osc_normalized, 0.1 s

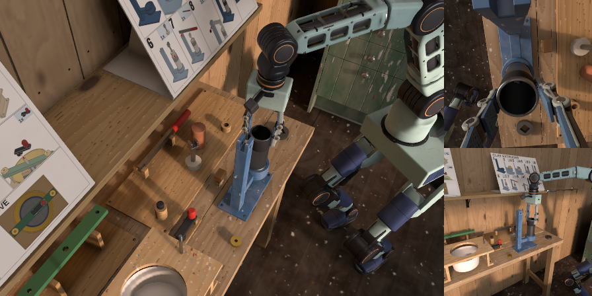R 549 -76 191, 0 0 -100, 67 -74 0, 56. Base. Camera 1025 488 999, -35 -54 -77, -87 49 5

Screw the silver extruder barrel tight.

[0.000, 0.000, 0.000, 0.000, 0.000, -0.019, -0.05, 0.000, 0.000, 0.000]
